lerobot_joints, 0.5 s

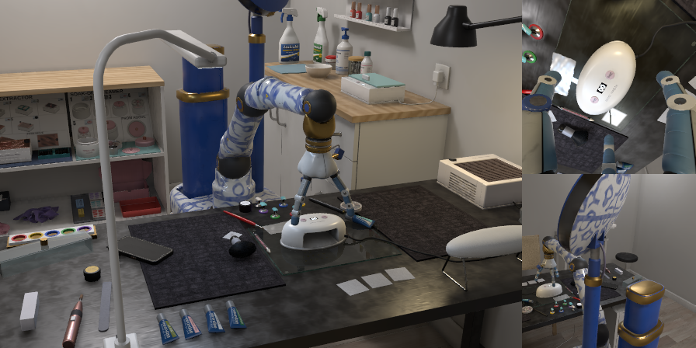R joints 14 35 18 53 -10 94 9, 599 -48 845, -1 0 -100, 99 -16 -1, 142, tips 0 -82 147, 71 41 147, -71 41 147. Torso joints 228. Base. Camera 1664 -793 1418, -82 46 -35, 49 87 0
{"j1.pos": 14.2, "j2.pos": 35.5, "j3.pos": 18.1, "j4.pos": 52.6, "j5.pos": -10.1, "j6.pos": 93.6, "j7.pos": 9.3, "grip.pos": 100, "thumb_x.pos": 0.0, "thumb_y.pos": -81.9, "thumb_z.pos": 146.6, "index_x.pos": 70.8, "index_y.pos": 40.9, "index_z.pos": 146.7, "middle_x.pos": -70.8, "middle_y.pos": 40.9, "middle_z.pos": 146.7, "t1.pos": 228.4, "forward.pos": 0.0, "left.pos": 0.0, "turn_left.pos": 0.0}

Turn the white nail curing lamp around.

{"j1.pos": 14.9, "j2.pos": 33.1, "j3.pos": 17.9, "j4.pos": 65.1, "j5.pos": -9.4, "j6.pos": 83.5, "j7.pos": 11.1, "grip.pos": 100, "thumb_x.pos": 0.0, "thumb_y.pos": -81.8, "thumb_z.pos": 146.7, "index_x.pos": 70.7, "index_y.pos": 40.8, "index_z.pos": 146.8, "middle_x.pos": -70.7, "middle_y.pos": 40.8, "middle_z.pos": 146.8, "t1.pos": 228.4, "forward.pos": 0.0, "left.pos": 0.0, "turn_left.pos": 0.0}
